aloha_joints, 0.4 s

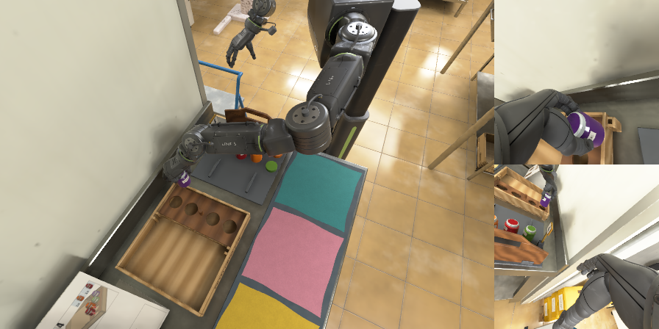R joints 137 12 -139 140 45 -44 124, 379 -29 223, 0 0 -100, 92 39 0, 81, tips 13 -10 103, 18 89 104, 3 90 105, -11 90 102, -24 88 86. L joints 85 63 -104 80 64 -42 45, 607 421 134, -1 -1 -100, -98 -21 1, 38, tips 13 -10 105, 20 -61 105, 5 -61 105, -9 -35 47, -18 -35 43. Torso joints 845. Base. Camera 381 839 857, 0 -53 -85, -100 5 -3
[1.489, 1.093, -1.813, 1.405, 1.125, -0.734, 0.791, 0.47, 0.013, -0.010, 0.105, 0.020, -0.061, 0.105, 0.005, -0.061, 0.105, -0.009, -0.035, 0.047, -0.018, -0.035, 0.043, 2.392, 0.217, -2.422, 2.452, 0.786, -0.761, 2.164, 1.00, 0.013, -0.010, 0.103, 0.018, 0.089, 0.104, 0.003, 0.090, 0.105, -0.011, 0.090, 0.102, -0.024, 0.088, 0.086, 0.845, 0.000, 0.000, 0.000]

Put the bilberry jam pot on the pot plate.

[1.413, 0.952, -1.783, 1.053, 1.273, -0.655, 0.627, 0.29, 0.013, -0.030, 0.102, 0.019, -0.051, 0.103, 0.006, -0.052, 0.103, -0.009, -0.035, 0.047, -0.018, -0.035, 0.043, 2.393, 0.217, -2.422, 2.454, 0.786, -0.762, 2.164, 1.00, 0.013, -0.010, 0.103, 0.018, 0.089, 0.104, 0.003, 0.090, 0.105, -0.011, 0.090, 0.102, -0.024, 0.088, 0.086, 0.845, 0.000, 0.000, -0.001]
